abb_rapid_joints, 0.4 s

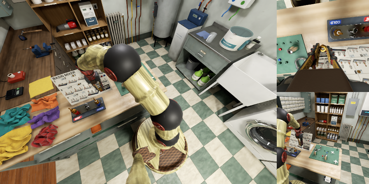R joints -31 18 25 82 -1 55 -149, 561 314 180, 0 -2 -100, -1 100 -2, 24. Torso joints 245. Base. Camera 39 170 860, 46 -19 -87, -38 -93 0
MoveAbsJ [-30.9,17.5,25.5,82.1,-0.9,55.0,-149.4], vmax, fine, tool0;
g_MoveTo 24.5;
Set_torso [245.5];
Set_base [0.0,0.0,0.0];

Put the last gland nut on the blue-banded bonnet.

MoveAbsJ [-38.8,17.7,24.9,81.4,-0.2,56.0,-157.8], vmax, fine, tool0;
g_MoveTo 15.0;
Set_base [0.1,0.1,0.0];
